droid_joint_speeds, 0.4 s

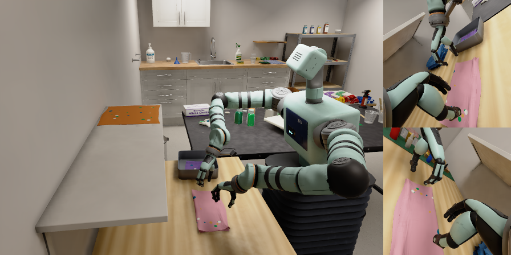R joints 90 38 -87 103 61 -54 73, 506 45 869, 7 6 -100, 71 70 9, 40, tips 13 13 104, 17 66 105, 3 66 105. L joints 83 81 -93 126 58 -32 51, 459 182 869, 7 -6 -100, -71 69 -10, 40, tips 13 -13 104, 18 -65 106, 3 -66 105. Torso joints 210. Base. Camera 673 964 1504, -11 -92 -38, -99 11 0

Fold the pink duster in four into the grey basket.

[0.17, -0.22, -0.18, -0.61, 0.83, 0.64, -1.48, 0.50, 0.000, 0.000, 0.000, 0.000, 0.000, 0.000, 0.000, 0.000, 0.000, 0.43, -0.27, -0.48, -0.30, 1.00, 0.41, -1.42, 0.51, 0.000, 0.000, 0.000, 0.000, 0.000, 0.000, 0.000, 0.000, 0.000, 0.000, 0.000, 0.000, 0.000]
